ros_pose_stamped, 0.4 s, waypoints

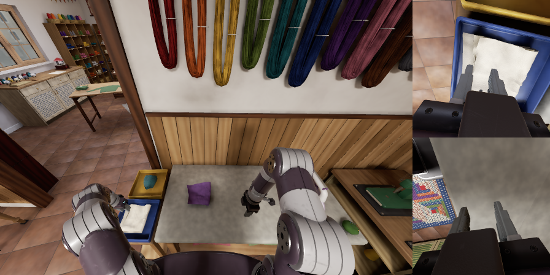R 375 -206 1015, 3 7 -100, 100 0 3, 45. L 430 516 885, 12 -10 -99, 0 -99 10, 30. Base. Camera 41 14 1781, 78 0 -63, 0 -100 1
right_pose: {position: {x: 0.3754, y: -0.2056, z: 1.0150}, orientation: {x: -0.706, y: -0.708, z: -0.035, w: 0.014}}
right_gripper: {position: 0.0449}
left_pose: {position: {x: 0.4296, y: 0.5159, z: 0.8853}, orientation: {x: 0.997, y: 0.002, z: 0.058, w: 0.052}}
left_gripper: {position: 0.0297}
base: {forward: 0.0000, left: 0.0000, turn_left: 0.000}

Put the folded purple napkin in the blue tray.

right_pose: {position: {x: 0.3754, y: -0.2054, z: 1.0151}, orientation: {x: -0.706, y: -0.707, z: -0.036, w: 0.013}}
left_pose: {position: {x: 0.4299, y: 0.5108, z: 0.8964}, orientation: {x: 0.997, y: 0.002, z: 0.057, w: 0.049}}
